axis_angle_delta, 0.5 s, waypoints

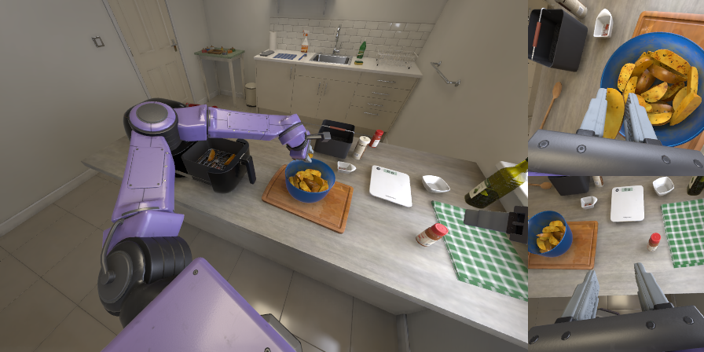R 481 -167 371, 60 24 -76, 37 -93 0, 50. L 639 247 206, 60 -12 -79, -78 -32 -54, 27. Base. Head 38 46. Camera 113 50 645, 54 43 -72, 62 -78 0

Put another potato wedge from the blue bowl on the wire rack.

right position: 0.0 0.0 0.0
left position: -4.2 3.3 1.6; rotation: -0.25 -0.07 0.96 34.8; gripper: 2.5
base: 0.0 0.0 0.0
head: -0.1 0.0
